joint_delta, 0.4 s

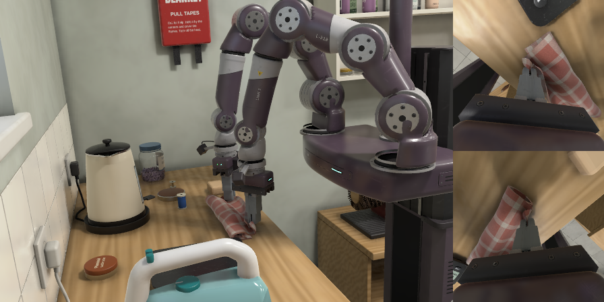R joints 3 18 37 113 0 13 -144, 350 -203 40, -1 0 -100, -63 -78 1, 2. L joints -38 30 24 109 0 17 -101, 333 -21 39, 1 -1 -100, 66 -75 1, 2. Torso joints 783. Base. Camera 624 969 478, -22 -94 -25, -97 24 -7

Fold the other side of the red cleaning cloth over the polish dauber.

R501500499499501502497499 L499498502504499497501498 B500500500
